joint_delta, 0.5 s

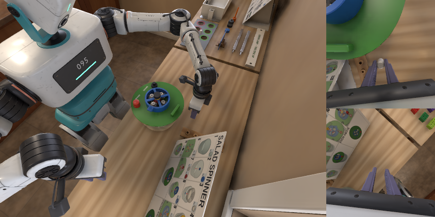R joints 103 61 -81 119 -74 104 -62, 370 -260 202, 0 0 -100, -84 -55 0, 28. L joints 90 33 -93 83 90 -87 -126, 531 177 64, 0 0 -100, -7 100 0, 24. Torso joints 356. Base. Camera 594 -219 745, -26 44 -86, 87 49 -1

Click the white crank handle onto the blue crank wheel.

R499500499501498498500500 L601491549530578390546476 T501 B500500500
